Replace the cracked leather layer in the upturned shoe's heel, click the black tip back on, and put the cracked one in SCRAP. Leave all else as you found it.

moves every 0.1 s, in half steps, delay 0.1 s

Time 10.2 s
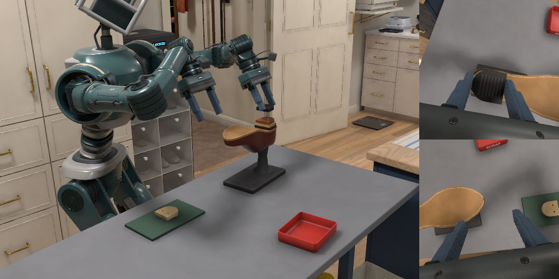C520 R498607594537588470437500423070e459575540 L544611628537588470436500423048e510584716

R577506561e534440560 L535476585
R582506563e537452569 L537474591
R584506564502500499500e541476574 L537474591
R584508564e544500577 L537472591
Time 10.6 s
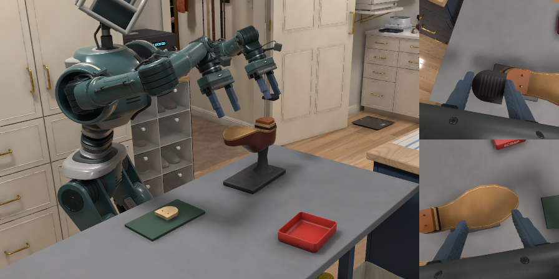C520 R514609606537588469437499423069e467564553 L551606646537588469436500423048e507583730

R584508564 L537474591
R584510562 L536474589
R579508562 L535476585
R564506550 L528480567
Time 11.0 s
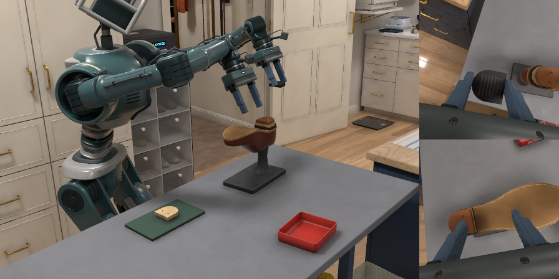C520 R535611621537588469436500423069e477565576 L560600668537588469436500423048e501582743

R543506535 L520486546
R522504517 L510492522
L503496507
R502500499
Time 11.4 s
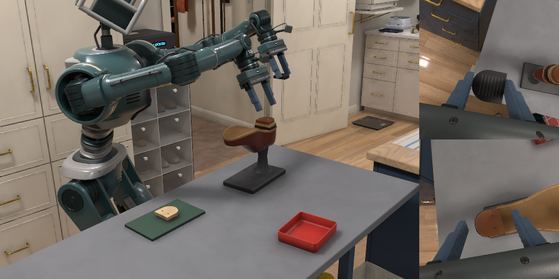C520 R543612628537588470437500423069e479566583 L564597677537588470436500423048e500582745

hold
R500502500
R501516502
R503532503500498500500
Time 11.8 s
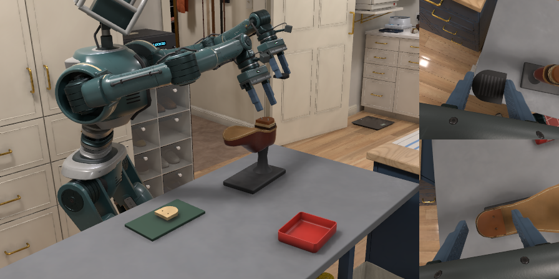C520 R543612628537588470437500423069e479567583 L564597677537588470436500423048e500581745

R506540504
R503538503
R501530502500498500500
R500524500
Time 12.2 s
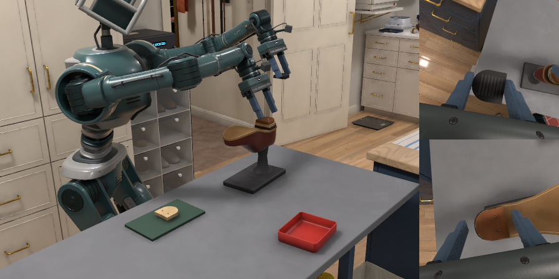C520 R544620628537588470438500422069e480571583 L564597677537588470436500423048e500581745

hold
R500504500
hold
hold
R500500500501500502460
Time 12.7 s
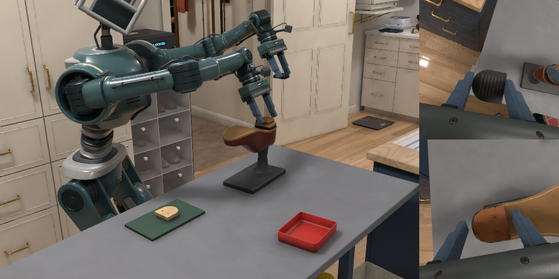C520 R544623628538588470438500421069e480572582 L564597677537588470436500423048e500581745

R500500500501500502460
R498500501500500500460
R498500501500500500460
R500500500500500500490
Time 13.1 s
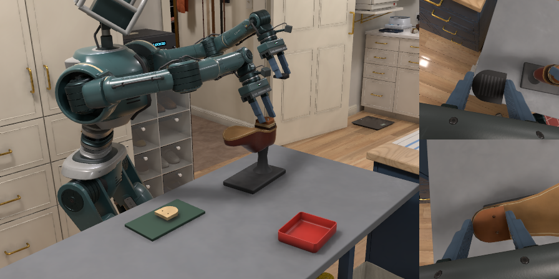C520 R544623628537588471438500421051e480572582 L564597677537588470436500423048e500581745

R500500500500500500490
R500488500500500500490
R500466500
R496446491 L500500500
R490436474
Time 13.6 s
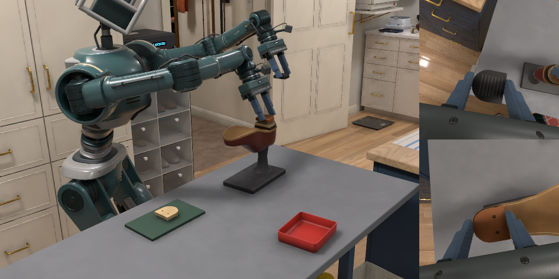C520 R544618628537588471438500421050e480569582 L564597677537588470436500423048e500581745

R481438450500498500500
R472446427
R466460412
R464472407500498500500
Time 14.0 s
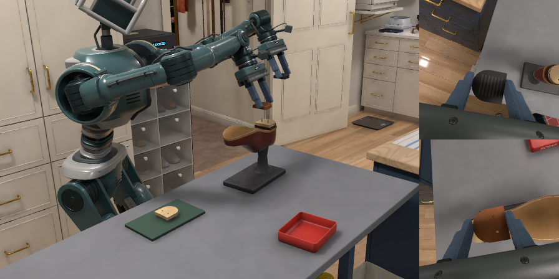C520 R540606618538588471439500421050e476564572 L564597677537588470436500423048e500581745

R465484404
R465496402
R463506403500498500500
R464514405
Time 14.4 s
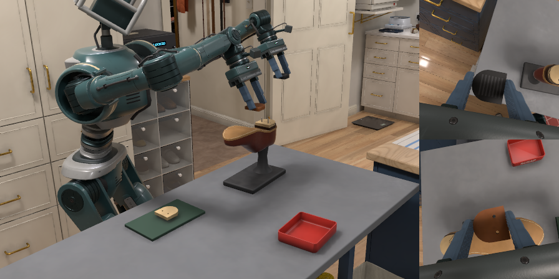C520 R531602594538588472440501420050e463564548 L564597677537588470436500423048e500582745

R464526407
R467538408498500501500e436522433
R469548413498498501500
R471556419
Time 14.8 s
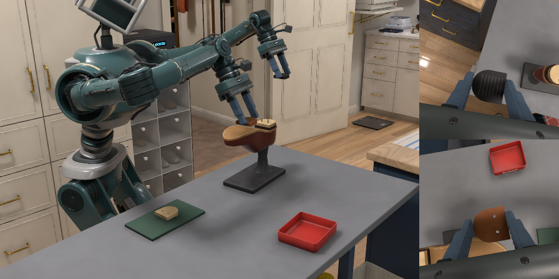C520 R524608576539588472441501419050e453568536 L564597677537588470436500423048e500581745

R472568427500498500500
R475576435
R480582443
R483590451
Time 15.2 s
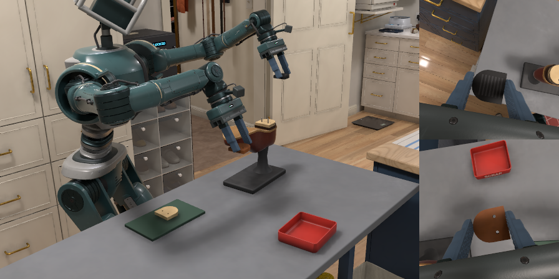C520 R517625558539588473442501418050e437579524 L564597677537588470436500423048e500581745

R485594461500498500500e468532484
R488598468e479530491
R493600477499498498500e489532494
R496602484
